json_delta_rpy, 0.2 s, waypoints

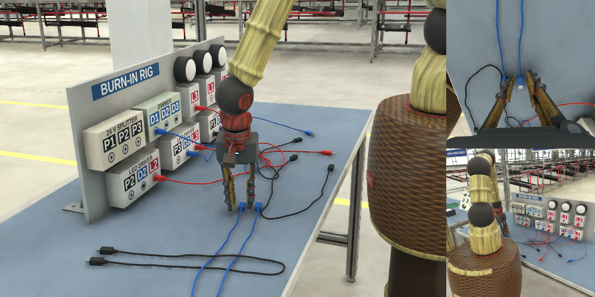R 541 97 33, -3 -20 -98, 98 -20 1, 30. Camera 572 1162 558, 1 -94 -35, -100 1 -4

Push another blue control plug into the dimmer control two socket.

{"arm": {"position": {"x": -0.6, "y": -0.7, "z": -8.3}, "rotation": {"roll": 0.1, "pitch": -0.1, "yaw": 0.0}}}
